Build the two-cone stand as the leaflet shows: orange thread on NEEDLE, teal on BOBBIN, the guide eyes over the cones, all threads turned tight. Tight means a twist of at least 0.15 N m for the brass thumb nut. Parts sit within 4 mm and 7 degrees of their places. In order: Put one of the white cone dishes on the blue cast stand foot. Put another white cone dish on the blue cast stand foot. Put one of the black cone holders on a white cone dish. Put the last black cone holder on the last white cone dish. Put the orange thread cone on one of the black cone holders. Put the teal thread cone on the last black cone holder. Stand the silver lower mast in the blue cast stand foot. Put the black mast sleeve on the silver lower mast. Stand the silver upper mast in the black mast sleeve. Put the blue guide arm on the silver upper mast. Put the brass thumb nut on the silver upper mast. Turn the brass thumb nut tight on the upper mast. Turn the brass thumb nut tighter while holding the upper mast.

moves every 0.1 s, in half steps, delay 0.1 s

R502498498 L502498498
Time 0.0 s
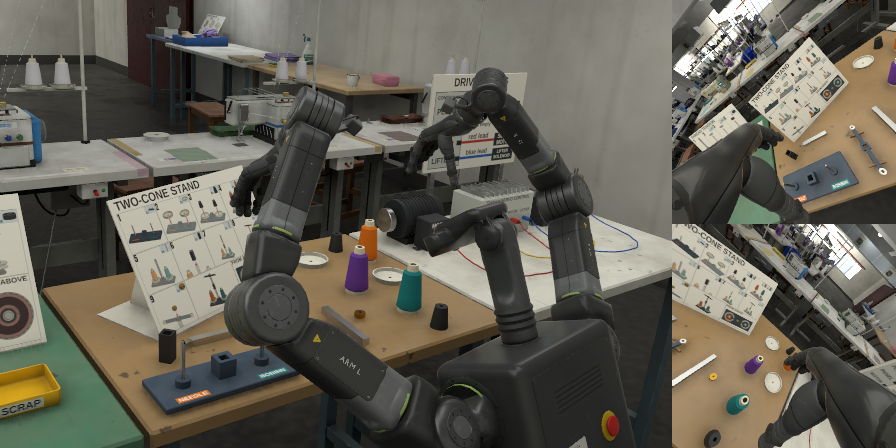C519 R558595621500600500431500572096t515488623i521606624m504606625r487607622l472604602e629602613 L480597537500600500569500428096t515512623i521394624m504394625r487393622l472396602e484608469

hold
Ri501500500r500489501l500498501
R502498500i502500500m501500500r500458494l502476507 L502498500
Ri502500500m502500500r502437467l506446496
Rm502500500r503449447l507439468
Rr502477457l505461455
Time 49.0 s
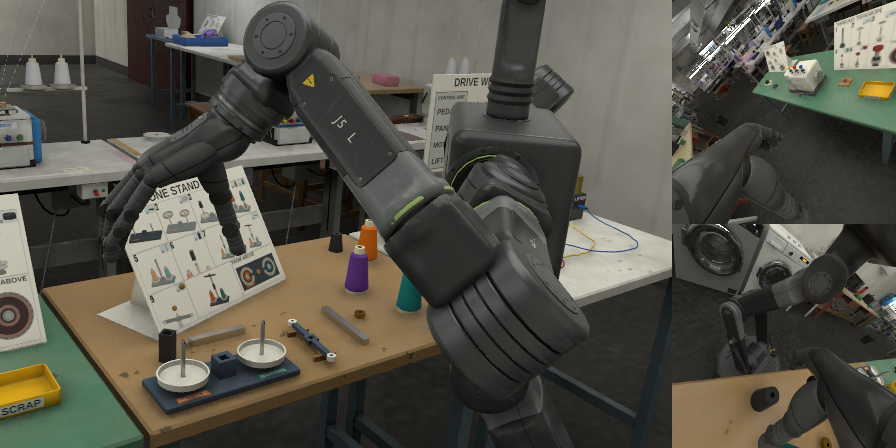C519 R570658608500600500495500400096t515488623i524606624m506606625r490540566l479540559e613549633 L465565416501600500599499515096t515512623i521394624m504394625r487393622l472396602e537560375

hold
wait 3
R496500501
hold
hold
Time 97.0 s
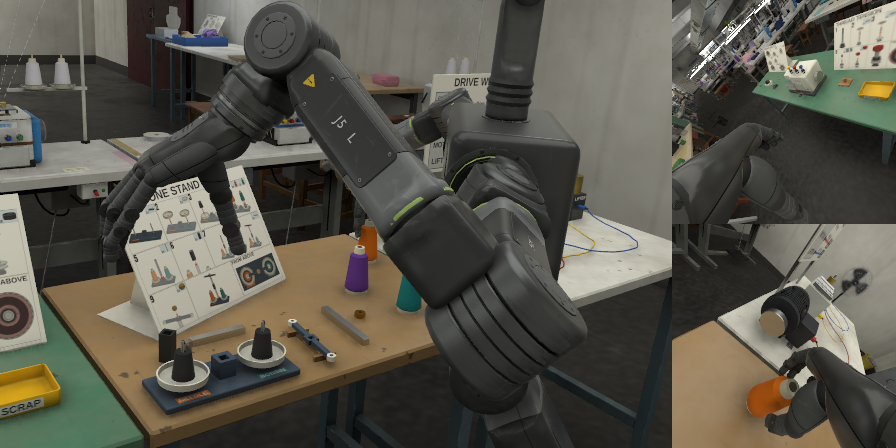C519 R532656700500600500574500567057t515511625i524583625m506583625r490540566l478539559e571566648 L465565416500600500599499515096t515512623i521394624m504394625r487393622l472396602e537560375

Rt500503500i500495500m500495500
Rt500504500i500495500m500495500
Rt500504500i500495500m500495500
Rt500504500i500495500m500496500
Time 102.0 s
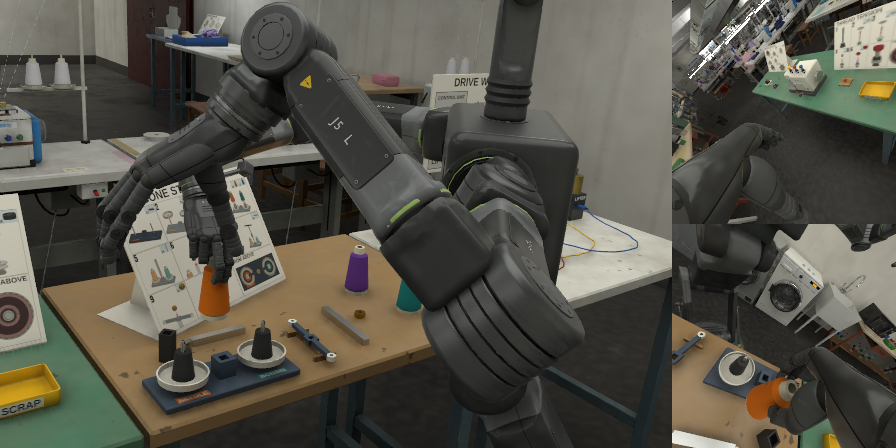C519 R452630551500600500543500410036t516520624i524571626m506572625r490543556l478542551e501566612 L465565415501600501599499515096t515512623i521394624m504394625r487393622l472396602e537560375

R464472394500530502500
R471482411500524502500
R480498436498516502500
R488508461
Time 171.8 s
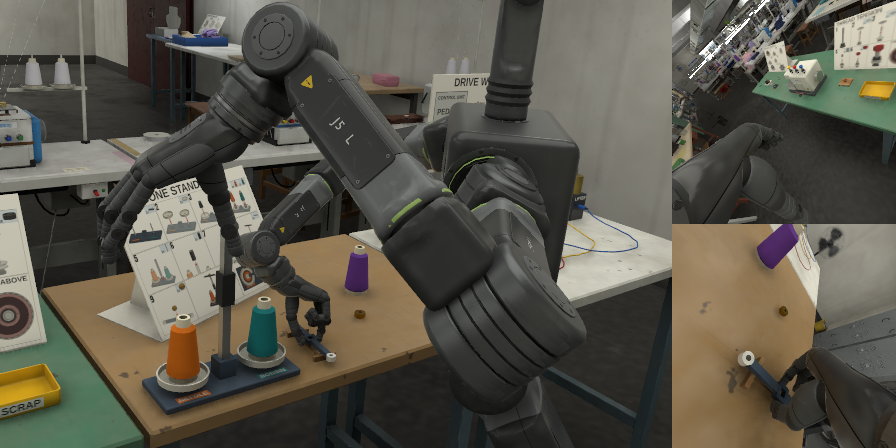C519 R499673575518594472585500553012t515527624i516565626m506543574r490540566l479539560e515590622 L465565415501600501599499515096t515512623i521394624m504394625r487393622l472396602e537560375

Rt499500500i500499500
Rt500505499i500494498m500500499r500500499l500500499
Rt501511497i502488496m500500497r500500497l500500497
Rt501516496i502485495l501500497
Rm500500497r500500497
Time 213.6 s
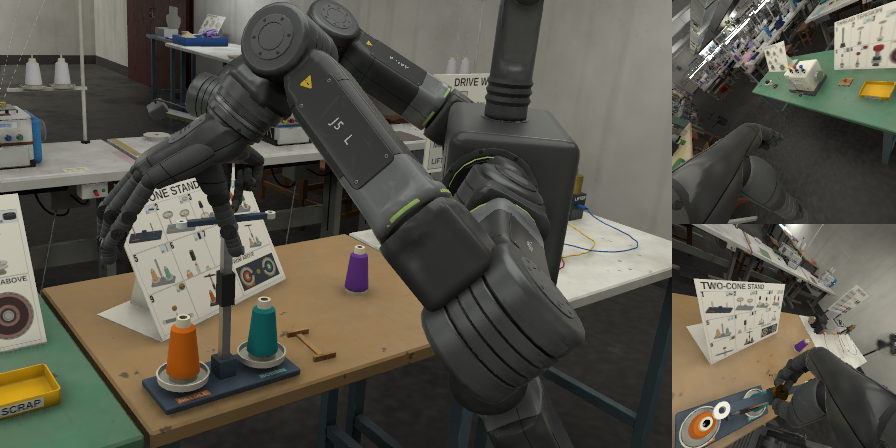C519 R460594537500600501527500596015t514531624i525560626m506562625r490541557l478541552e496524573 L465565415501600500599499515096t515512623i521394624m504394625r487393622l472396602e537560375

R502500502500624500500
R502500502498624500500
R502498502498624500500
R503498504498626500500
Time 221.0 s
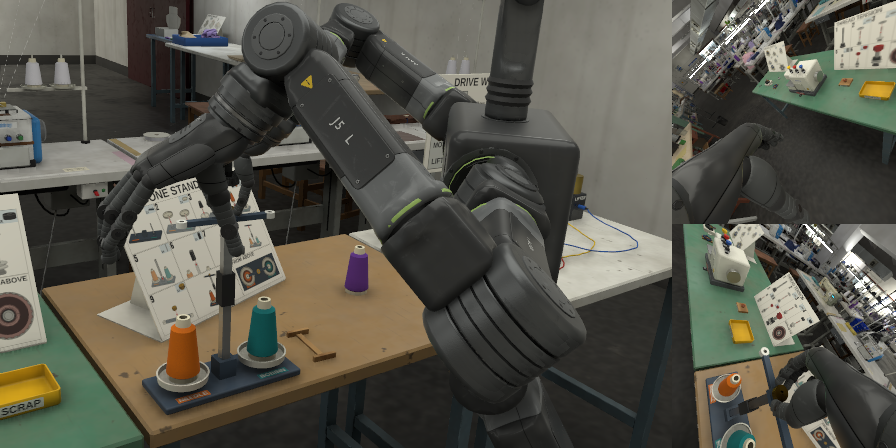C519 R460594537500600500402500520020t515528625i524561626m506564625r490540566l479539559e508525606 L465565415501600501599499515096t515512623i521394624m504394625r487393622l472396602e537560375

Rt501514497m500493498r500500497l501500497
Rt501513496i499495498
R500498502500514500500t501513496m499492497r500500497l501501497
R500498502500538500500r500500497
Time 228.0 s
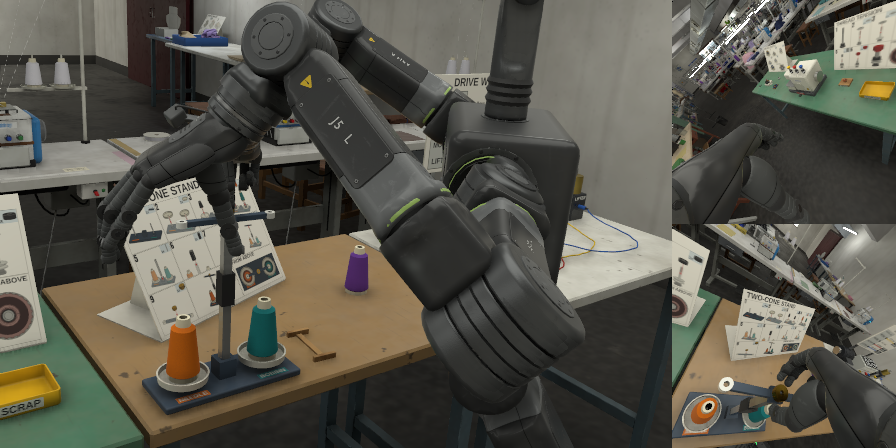C519 R460594537500600500469500595033t515522625i524571625m506571626r490541566l479539559e498522579 L465565415501600501599499515096t515512623i521394624m504394625r487393622l472396602e537560375

R502498502500372500500
R502498502500376500500
R501498504500392502500
R501500504500414500500
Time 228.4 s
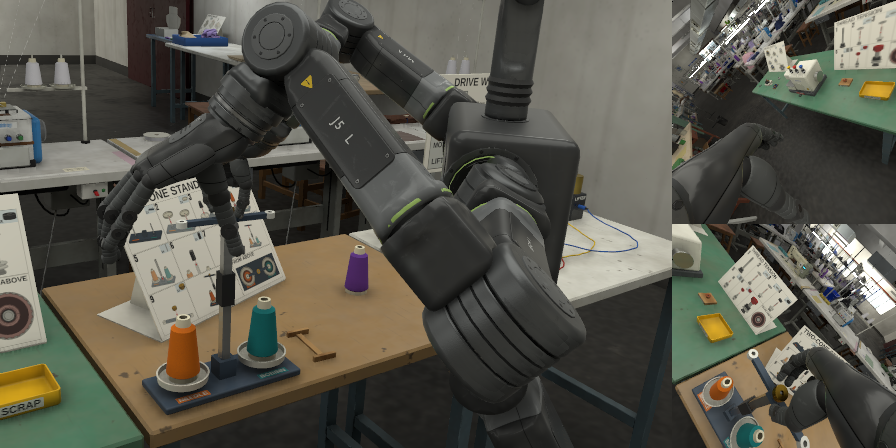C519 R461594537500600500409500542033t515522625i524571625m506571626r490541566l479539559e504522597 L465565415501600501599499515096t515512623i521394624m504394625r487393622l472396602e537560375

R500498502500450500500
R500498500498478500500
hold
hold
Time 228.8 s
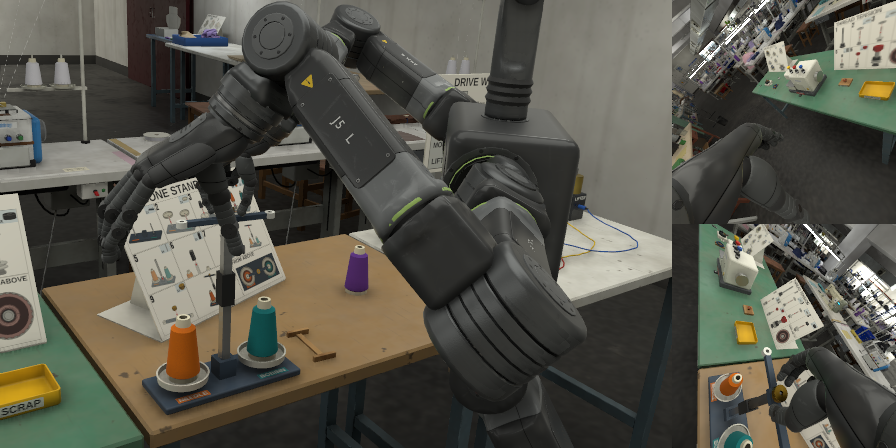C519 R460594536499600500401499512033t515522625i524571625m506571626r490541566l479539559e508526607 L465565415501600501599499515096t515512623i521394624m504394625r487393622l472396602e537560375

hold
hold
R501500506
R501500506
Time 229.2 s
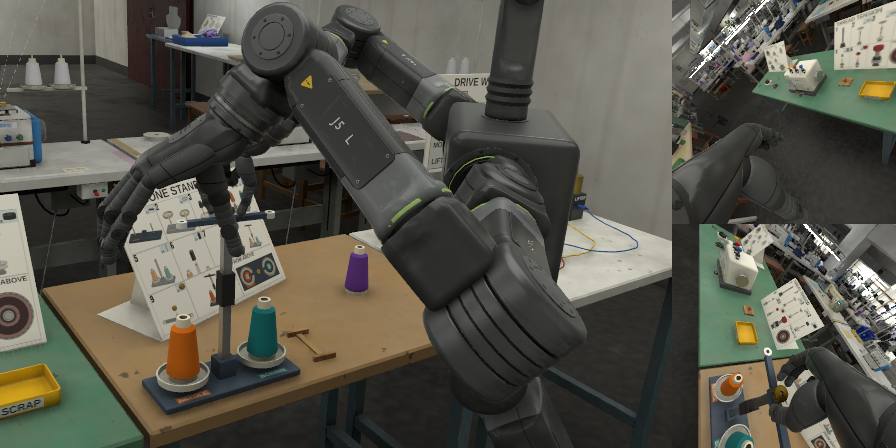C519 R460594537499600500401499513033t515522625i524571625m506571626r490541566l479539559e508526608 L465565415501600501599499515096t515512623i521394624m504394625r487393622l472396602e537560375

R501500506
hold
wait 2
Rt500507499i500496500m500494499
hold
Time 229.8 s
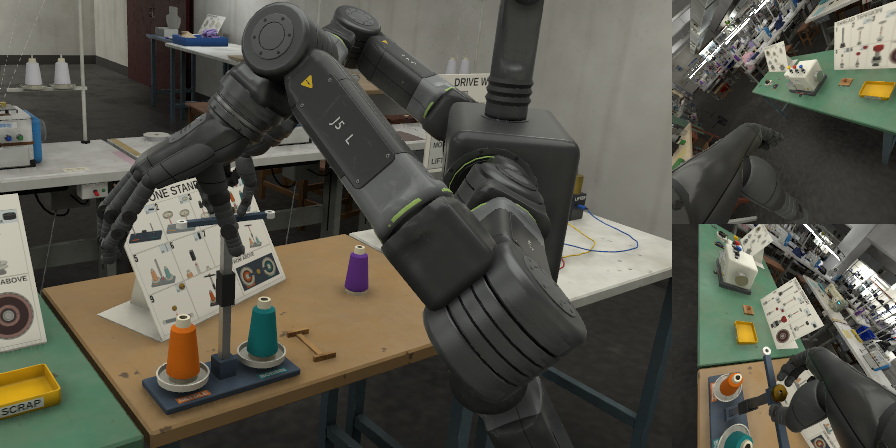C519 R460594537499600500401499513033t515522625i524571625m506571626r490541566l479539559e509526608 L465565415501600501599499515096t515512623i521394624m504394625r487393622l472396602e537560375

Rt500506500i500496500m500495500
Rt500504500i500496500m500496500
Rt500503500i500496500m500496500
Rt500504500i500496500m500495500
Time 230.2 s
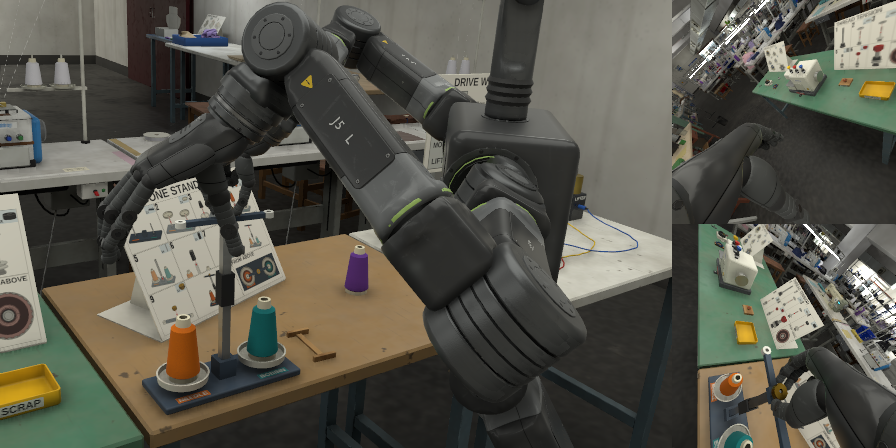C519 R460594537499600500401499513020t515530624i524565625m506564625r490541566l479539559e509526608 L465565415501600501599499515096t515512623i521394624m504394625r487393622l472396602e537560375

Rt500499500i500495500m500498500
Rt500504498i500499499m500499499
Rt501512497i499497499m500497498r500500498l500501498
Rt502519494i499495498m500494497r500500497l500500497
R500500502500512500500i499492498m500493497
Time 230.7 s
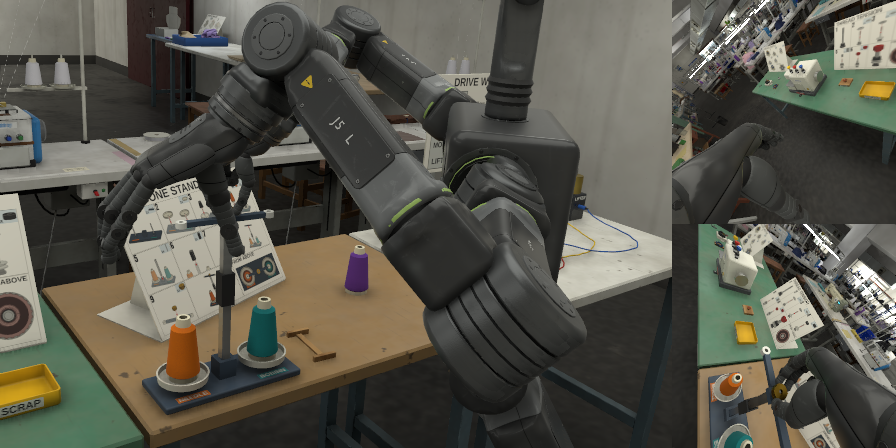C519 R460594537499600500401499513017t515531624i524564625m506562625r490541565l479539558e509526608 L465565415501600501599499515096t515512623i521394624m504394625r487393622l472396602e537560375

R502498502500536500500i499491497m500492497r500500497l501500497
R502498502500566500500r500500497
R500498500500592500500m500491497l501501498
R500500500500610500500r499500497l500500498e461482399
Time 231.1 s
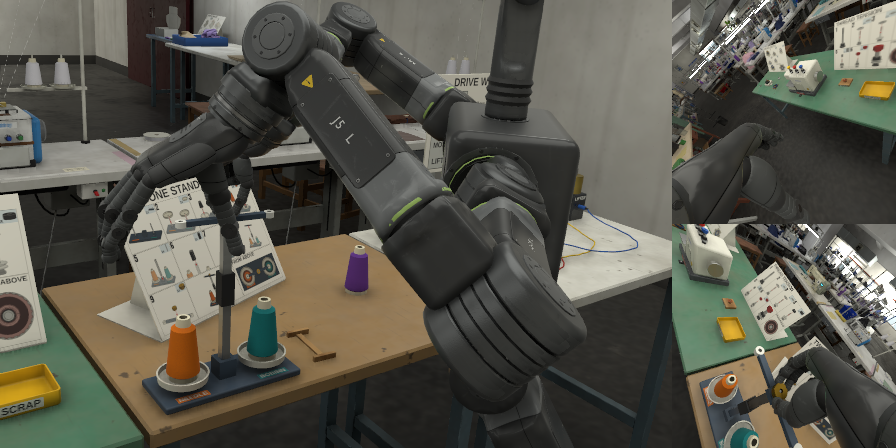C519 R461594537499600500408500540015t515532624i524563625m506562625r491540561l479539555e506524603 L465565415501600500599499515096t515512623i521394624m504394625r487393622l472396602e537560375

R500500500500618500500
R500498502500622500500r500501497l500500498
R501500504500620498500e472512417
R503500504500620498500e482502420
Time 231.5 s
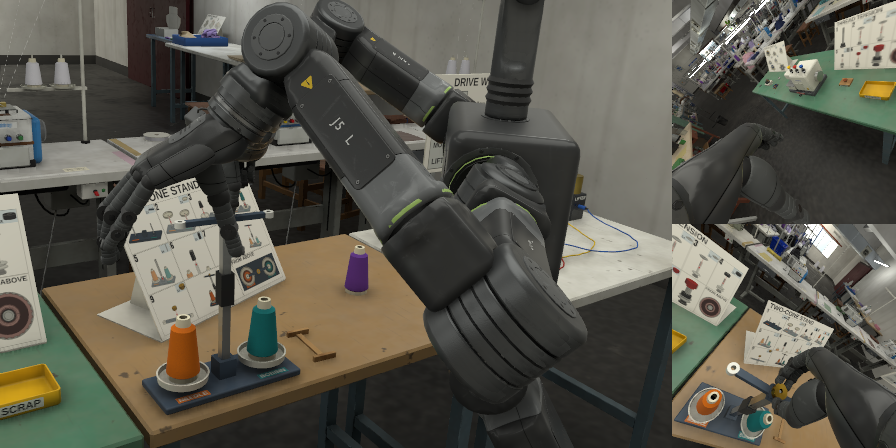C519 R460594537499600500461500592016t515532624i524563625m507562625r490541558l479540553e499523585 L465565415501600501599499515096t515512623i521394624m504394625r487393622l472396602e537560375

R503498504500620500500t502516495r499501499l500501499
R502498502500618500500e482518448
R501500504500620500500
R501500504500618500500r500501499l500501499
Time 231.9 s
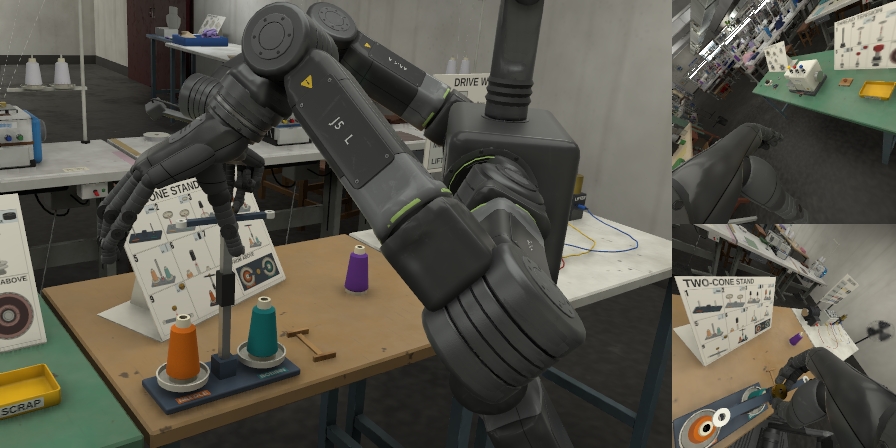C519 R461594537500600500537500593016t515532624i524563625m507562625r490542557l478541551e496525573 L465565415501600501599499515096t515512623i521394624m504394625r487393622l472396602e537560375

R501500504500618500500
R501500504500618500500
R500498502498618500500
R502500502498618500500
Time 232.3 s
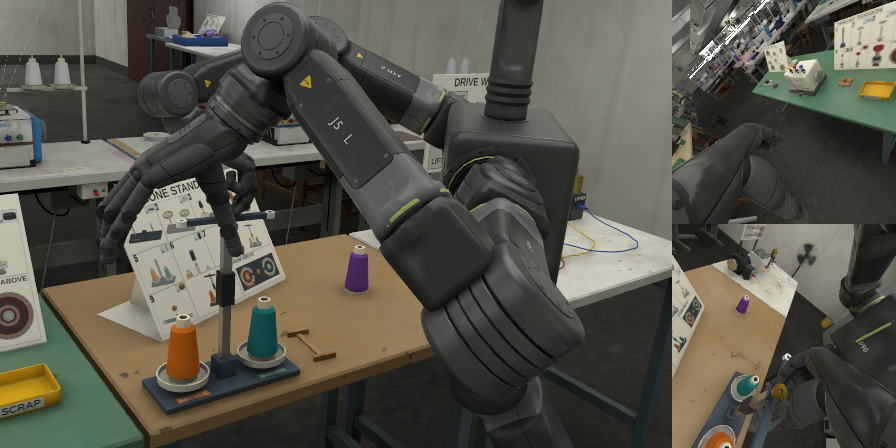C519 R460594537500600501591499541016t515532624i524563625m507562625r490543556l478541551e493531573 L465565415501600501599499515096t515512623i521394624m504394625r487393622l472396602e537560375

R503498504498620500500
R503500504500618500500
R503498504500620500500
R503498504500618502500
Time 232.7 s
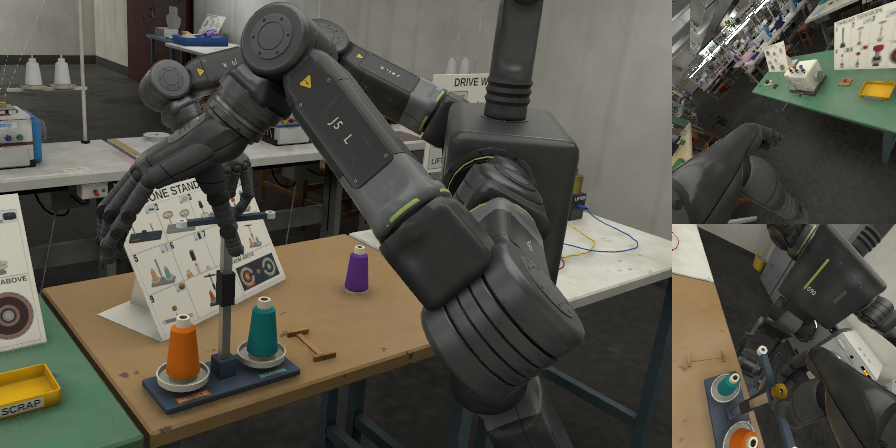C519 R460594537501600500594499466016t515532624i524563625m507562625r490543556l478541551e495532584 L465565415501600501599499515096t515512623i521394624m504394625r487393622l472396602e537560375

R503498504498620502500
R504498501498618502500t503516495m499492496
R504500501498620502500
R504498501498620502500e572456566
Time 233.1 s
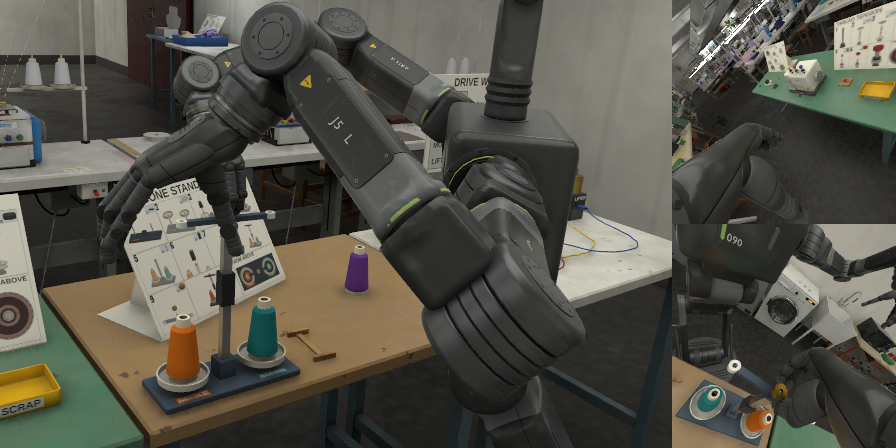C519 R460594537501600500543500410015t515532624i524563625m506561625r490543556l478541551e503527601 L465565415501600501599499515096t515512623i521394624m504394625r487393622l472396602e537560375

R505498503500620502500e572452550
R504498501498610502500
R504498499498592502500
R502498502499564504500
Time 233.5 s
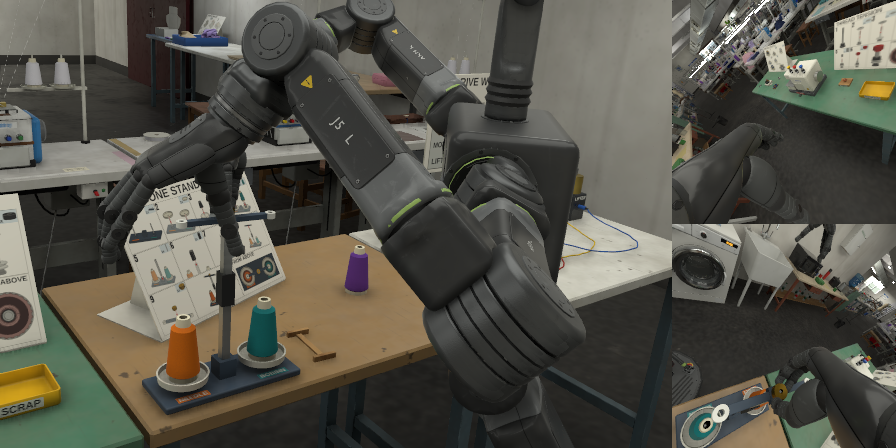C519 R460594537501600500470500405015t516531624i524563625m506561624r490543556l478541551e516518610 L465565415501600501599499515096t515512623i521394624m504394625r487393622l472396602e537560375

R502498502500534502500
hold
hold
hold
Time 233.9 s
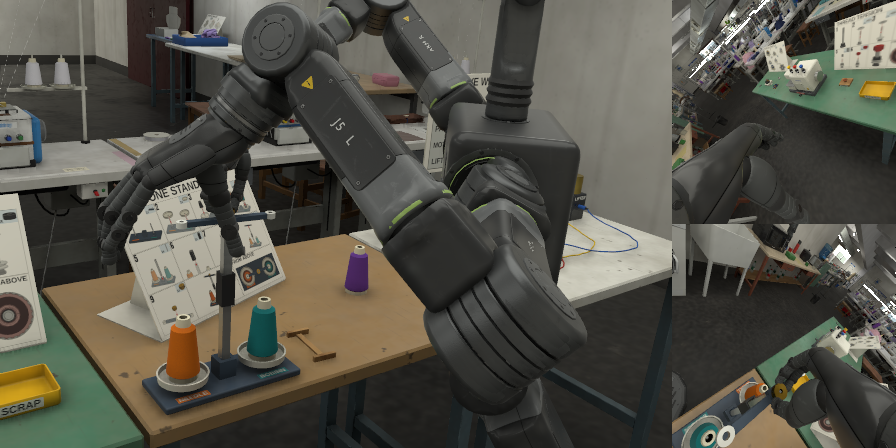C519 R460594537500600499450500413015t516531624i524563625m506561624r490543556l478541551e521509605 L465565415501600501599499515096t515512623i521394624m504394625r487393622l472396602e537560375

hold
hold
R504498497
hold
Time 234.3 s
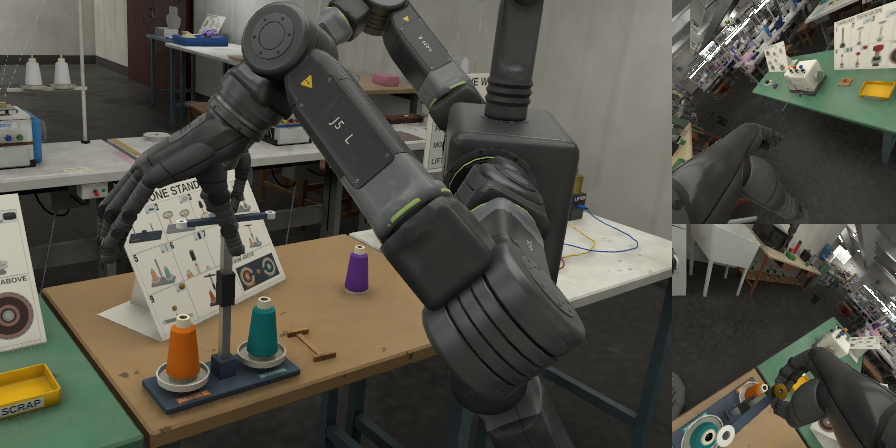C519 R460594537500600499450500413015t516531624i524563625m506561624r490543556l478541551e521509605 L465565415501600500599499515096t515512623i521394624m504394625r487393622l472396602e537560375

hold
R500498502
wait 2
Rt501508498i499496499m500496499
Rt499500500i500499500m500499500
Rt500499500i500501500m500501500
Rt500499500i500502500m500502500
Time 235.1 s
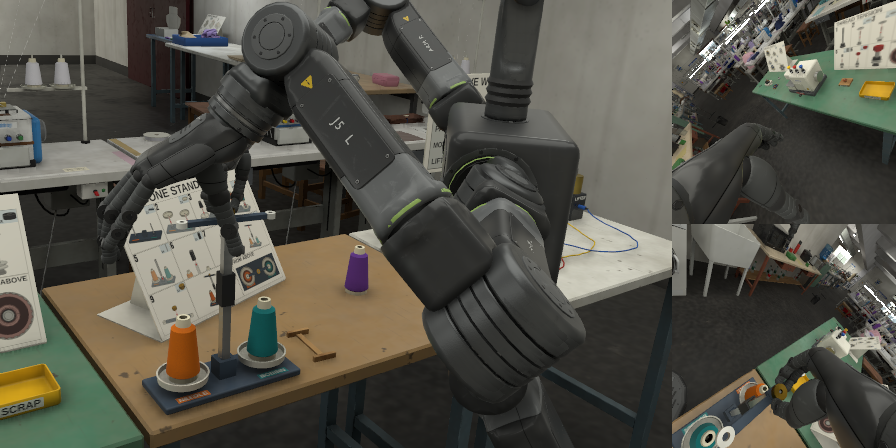C519 R461594537500600499450500413018t515530624i524563625m506562625r490543556l478541551e521509604 L465565415501600501599499515096t515512623i521394624m504394625r487393622l472396602e537560375

Rt501499500i500503500m500502500
Rt501498500i500503500m500503500
Rt500494500i500506500m500506500r500500503l500499503
Ri500504500m500506500r500499504
Rr500498507l501498506
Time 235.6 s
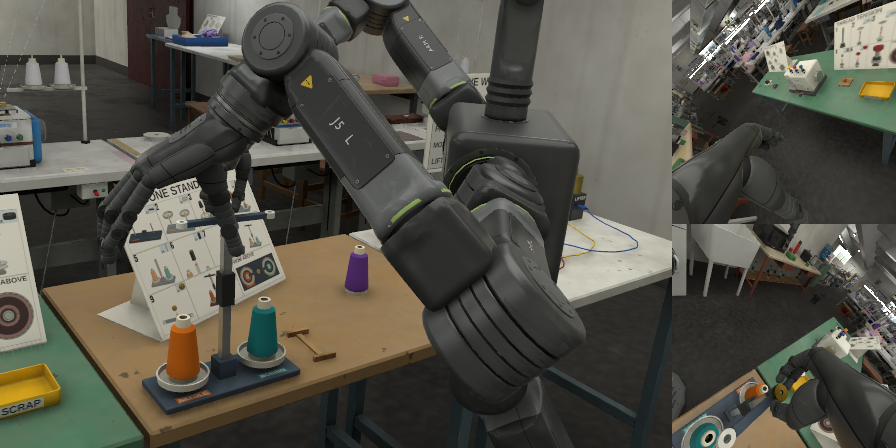C519 R461594537500600500450500413025t516527624i524568625m506566625r490543557l478541551e521509604 L465565415501600501599499515096t515512623i521394624m504394625r487393622l472396602e537560375

Rm500502500l501499503
Rr500500503
R500498502r500500502l500500502
R500498502500486500500i500501500r500500502
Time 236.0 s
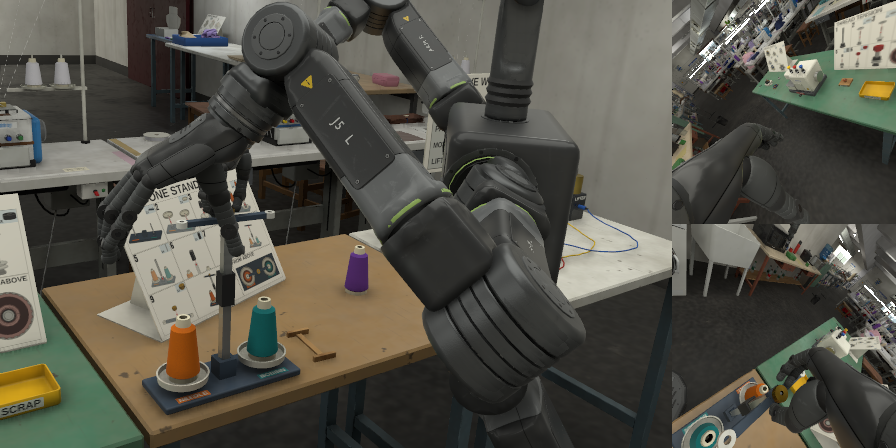C519 R461594537500600500450500413032t515523624i524570625m506570625r490541563l479539556e521509604 L465565415501600501599499515096t515512623i521394624m504394625r487393622l472396602e537560375

R500498502500462500500r500500502
R500498502500430500500r500500502l500500502
R501498504500402500500
R499500504500386500500
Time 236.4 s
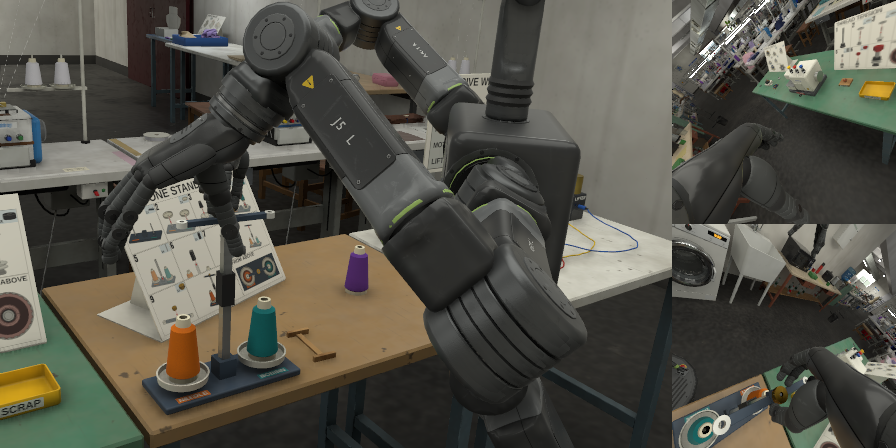C519 R461594536500600500478500402032t515523624i524571625m506570625r490541566l478539559e517516609 L465565415500600501599499515096t515512623i521394624m504394625r487393622l472396602e537560375

R498500502500378500500
R500500500500376498500l501500500
R502500500500374498500
R504500499500374498500
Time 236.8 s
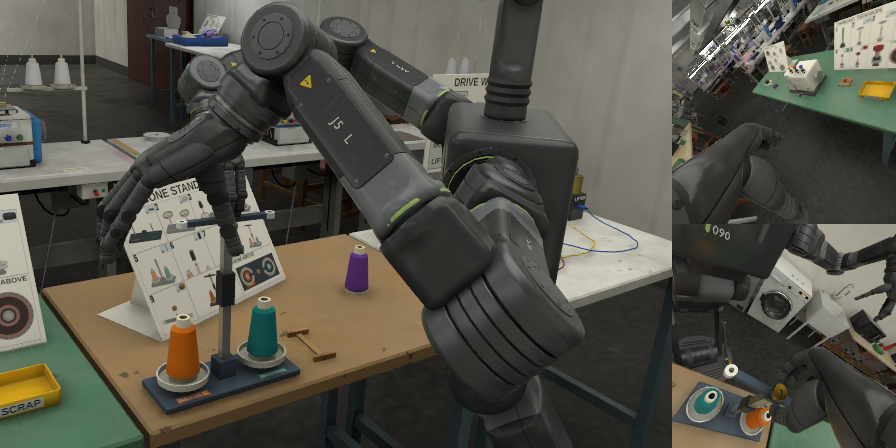C519 R460594537500600500554500416033t515523624i524571625m506570625r490541566l479539559e504531605 L465565415501600500599499515096t515512623i521394624m504394625r487393622l472396602e537560375

R504498499500374500500e449522398
R504498501502374500500
R502498502502374502500
R502498502502376502500
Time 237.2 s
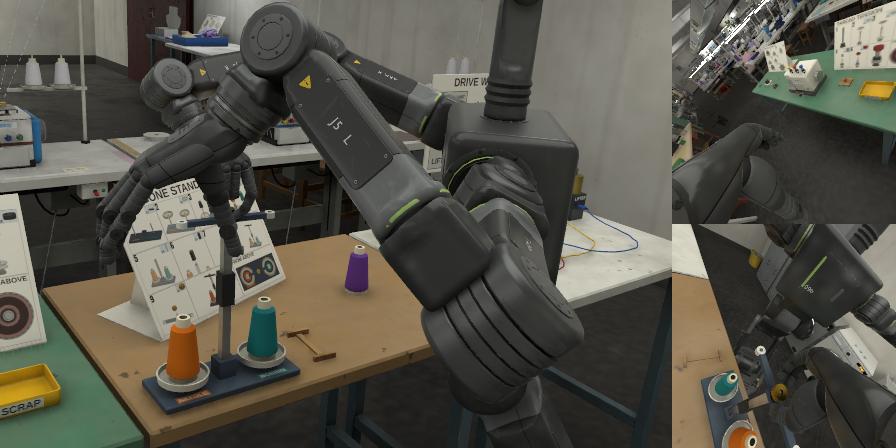C519 R460594537501600499598499481033t515523624i524571625m506570625r490541566l479539559e494537588 L465565415501600501599499515096t515512623i521394624m504394625r487393622l472396602e537560375

R502498500502374502500e493480428
R504498499502374502500e505458437
R504498499504374501500e516442447
R504498501502374502500
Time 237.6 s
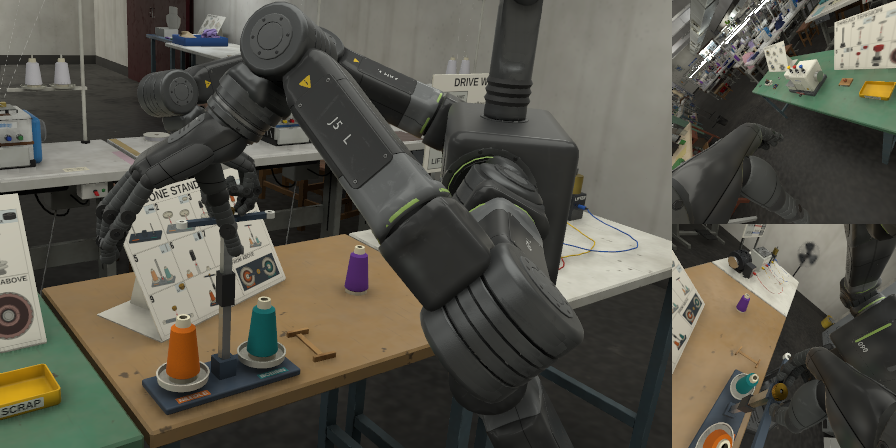C519 R460594536500600499581500558033t515523624i524571625m506570625r490541566l479539559e492535575 L465565415501600501599499515096t515512623i521394624m504394625r487393622l472396602e537560375

R503498504502374500500e521454495
R503498504502376500500
R501496504502376500500
R502496502500376500500
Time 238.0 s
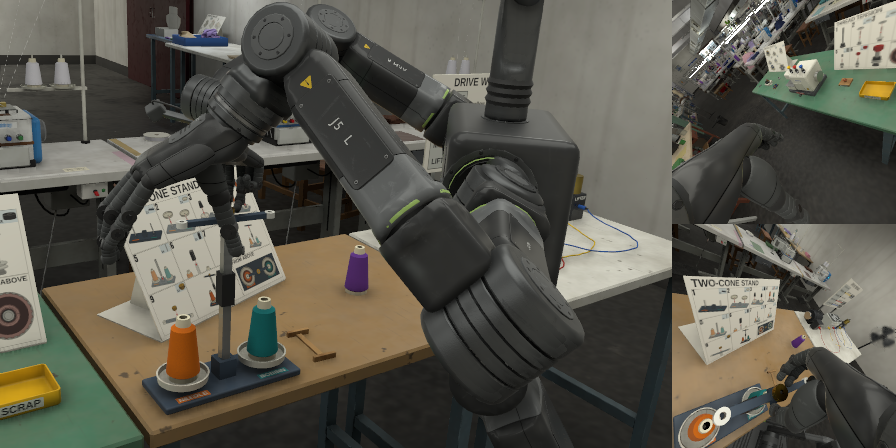C519 R460594537500600501514499599033t515523624i524571625m506570625r490541566l479539559e496526574 L465565415501600501599499515096t515512623i521394624m504394625r487393622l472396602e537560375

R502498502500374500500e528472565
R502498502500374500500
R502498502500374500500
R502498502500386500500e529518597
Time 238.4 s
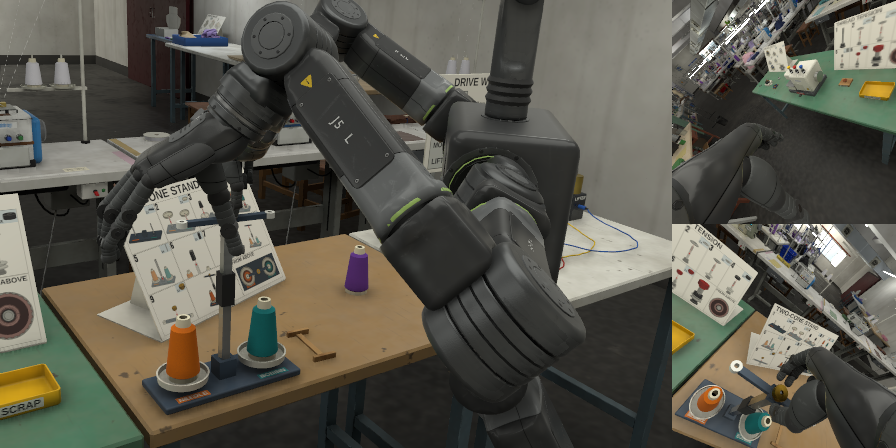C519 R460594537500600501437499578033t515523624i524571625m506570625r490541566l479539559e501521585 L465565415501600501599499515096t515512623i521394624m504394625r487393622l472396602e537560375

R502498502498402500500
R500500502498432500500
R500498502498466500500
hold
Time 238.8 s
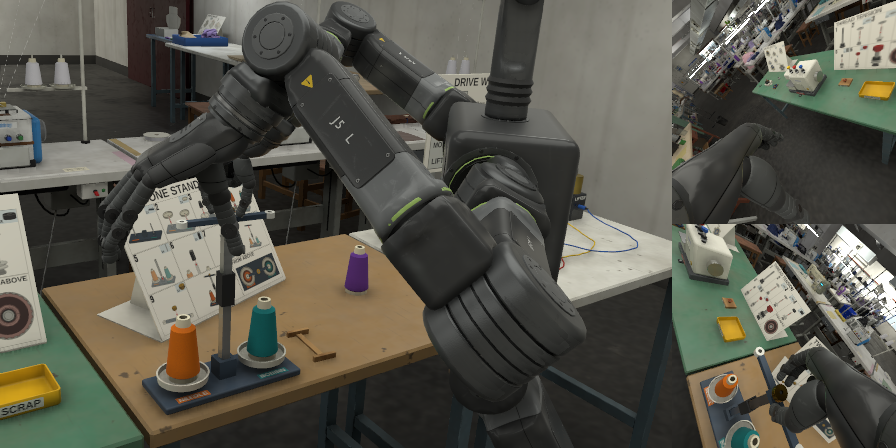C519 R461594537500600500405500530033t515523624i524571625m506570625r490541566l479539559e506524602 L465565416501600500599499515096t515512623i521394624m504394625r487393622l472396602e537560375

R500498500500500500500
R500500502
Rt500503500i499498500m500498500
Rt500505500i499496500m500496500
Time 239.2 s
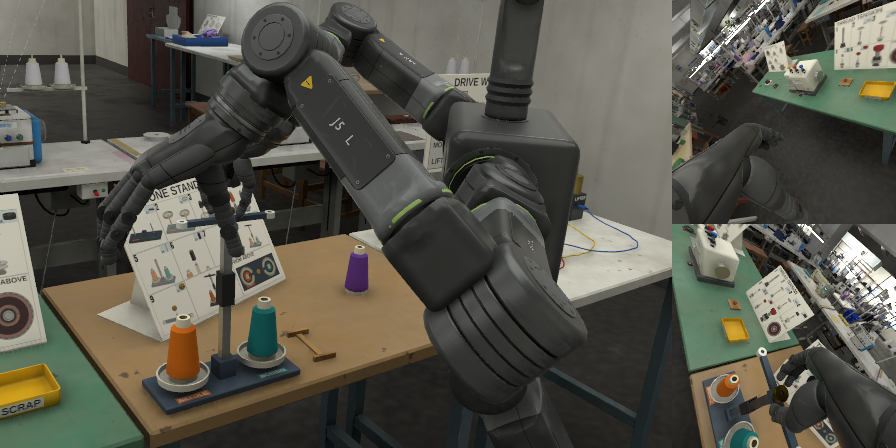C519 R460594536500600500404500529032t515523624i524571625m506570625r490541566l479539559e506525603 L465565415501600501599499515096t515512623i521394624m504394625r487393622l472396602e538560375

Ri500496500m500496500
Rt500504500i500496500m500496500
Rt500504500i500496500m500496500
Rt500504500i500496500m500496500
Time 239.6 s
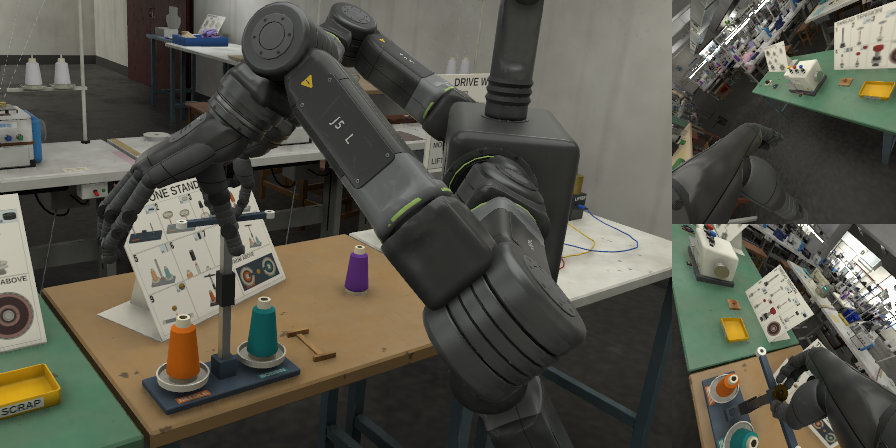C519 R460594537500600500404500529022t515528624i524566625m506565625r490541566l479539559e506525603 L465565415501600500599499515096t515512623i521394624m504394625r487393622l472396602e537560375

Rt500504500i500496500m500495500
Rt499499500i500496500m500501500
Rt500504499i500499500m500499499
Rt500511497i499497499m500496498r500500498l500500499
Rt501517495i499495498m500493497r500500497l500500497
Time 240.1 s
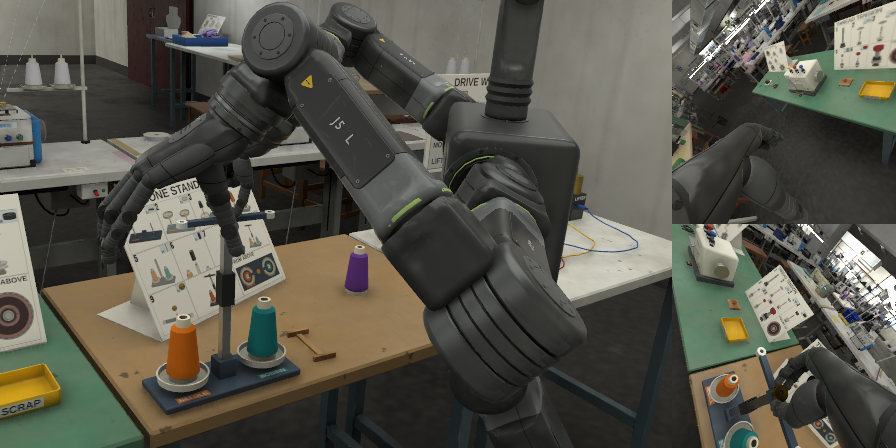C519 R460594537500600500404500529019t515529625i524563626m506564625r490541566l479539559e506525603 L465565415501600501599499515096t515512623i521394624m504394625r487393622l472396602e537560375

Rt501512496i499495498m500494498
R502498502500504500500m500493498r500500497l501500497
R502498502500524500500t501511497r500500497
R500498502500552500500l501501498
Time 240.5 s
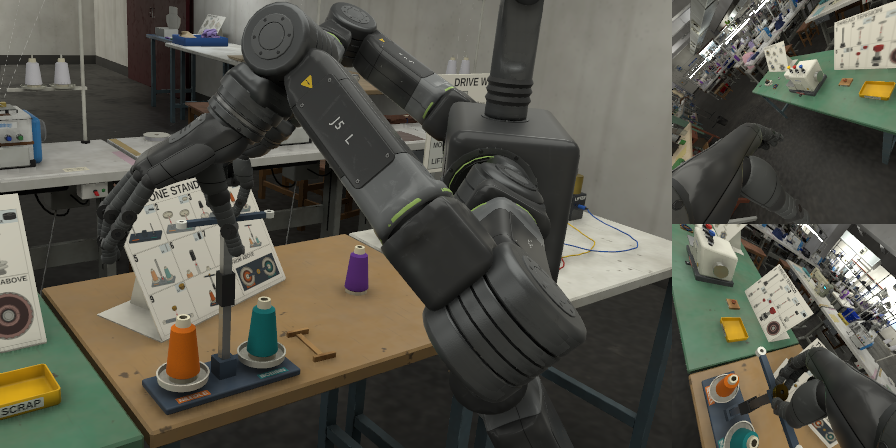C519 R461594537500600500405500531017t515531624i524562625m506564625r490541562l479539556e506525603 L465565415501600501599499515096t515512623i521394624m504394625r487393622l472396602e537560375

R500498502500584500500r500500497l500500498
R500498500500606500500t501513497i499495499l500500498e466488406
R500498500500620500500t502514496i499494499m500492497r500501497l500500498
R500498502500626500500t502516495i499493498r500501497l500501498
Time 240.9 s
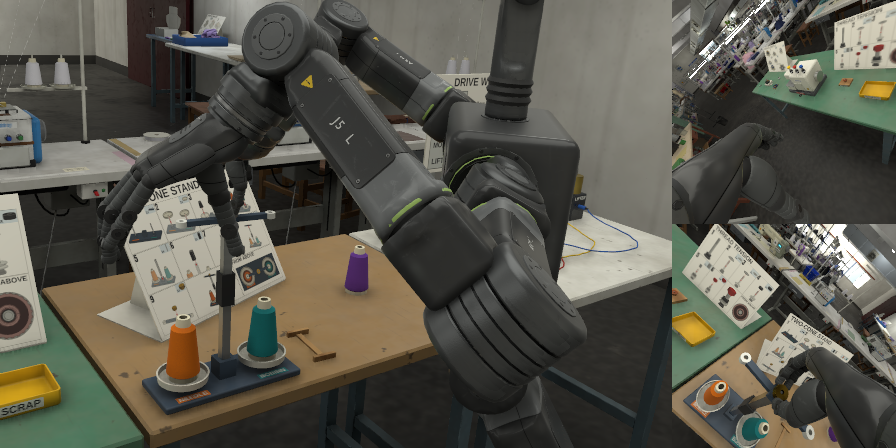C519 R460594537500600500435500576017t515531624i524562625m506564625r490540559l479540553e502523591 L465565415501600500599499515096t515512623i521394624m504394625r487393622l472396602e537560375

R503500504500624500500t503517494m499491496e478508416
R503500506500626500500r500501498l500501499e485504423
R503498504500624500500t503516495l500501499
R500498502500626500500
